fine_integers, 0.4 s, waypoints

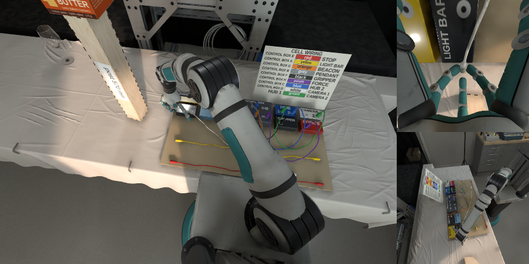R 555 423 61, 0 -4 -100, -59 80 -3, 98, tips 0 -118 127, 112 -37 129, 9 10 147, -23 31 147, -10 -6 145. Base. Camera 6 200 869, 46 8 -88, 17 -99 0
55525,42263,6069,9771,-29756,541,9781,0,-11833,12692,11160,-3652,12920,925,992,14651,-2290,3135,14662,-996,-551,14490,0,0,0

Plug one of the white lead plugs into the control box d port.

55459,42280,5176,9788,-29737,457,8291,0,-11835,12655,11164,-3654,12918,288,347,14202,-2314,3187,14654,-316,-71,14079,2,-9,-5
